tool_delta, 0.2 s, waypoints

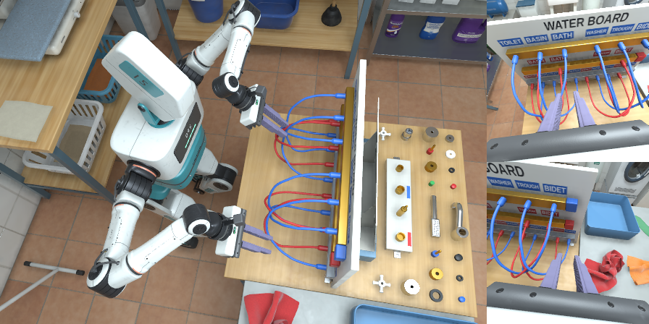R -22 1066 239, 64 76 -8, -16 3 -99, 28. L 42 1047 610, 63 76 -14, -17 -4 -98, 28. Base. Camera 2159, -7 90 43, 100 8 0

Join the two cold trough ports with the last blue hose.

R502499482496499498500 L488479494503499503500 B500500500
